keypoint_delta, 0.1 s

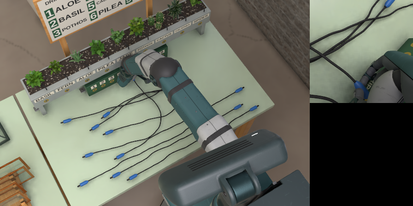R -108 1655 886, 34 75 57, -74 59 -33, 2, tips 19 35 106, 19 58 107, 6 45 63. Base. Camera 1684, -1 91 42, 100 1 0

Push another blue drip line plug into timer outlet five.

R500498501496503498502497501t500516492i503484488m500500500
